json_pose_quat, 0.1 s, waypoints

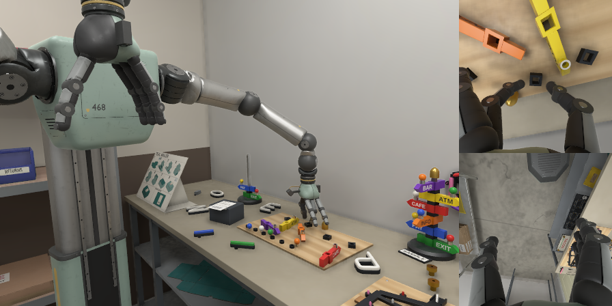R 443 -195 486, 0 0 -100, 0 100 0, 126, tips 0 -75 145, 23 74 147, 0 74 147, -23 74 147. L 371 671 47, 0 1 -100, -80 60 1, 36, tips 0 28 145, 23 -102 130, 0 -26 147, -23 -103 129. Base. Camera 880 -448 485, -63 77 -13, 78 63 -4
{"right": {"position": [0.443, -0.195, 0.486], "rotation": [0.001, 0.000, -1.000, 0.000], "gripper": 0.126, "thumb": [0.000, -0.075, 0.145], "index": [0.023, 0.074, 0.147], "middle": [0.000, 0.074, 0.147], "ring": [-0.023, 0.074, 0.147]}, "left": {"position": [0.371, 0.671, 0.047], "rotation": [0.001, 0.445, -0.895, -0.003], "gripper": 0.036, "thumb": [0.000, 0.028, 0.145], "index": [0.023, -0.102, 0.130], "middle": [0.000, -0.026, 0.147], "ring": [-0.023, -0.103, 0.129]}, "base": [0.000, 0.000, 0.000]}

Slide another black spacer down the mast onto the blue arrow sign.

{"right": {"position": [0.443, -0.196, 0.486], "rotation": [0.000, 0.000, -1.000, 0.000]}, "left": {"position": [0.371, 0.672, 0.030], "rotation": [-0.003, 0.449, -0.893, -0.004], "gripper": 0.035, "index": [0.023, -0.101, 0.130], "ring": [-0.023, -0.104, 0.129]}, "base": [0.000, 0.000, 0.001]}
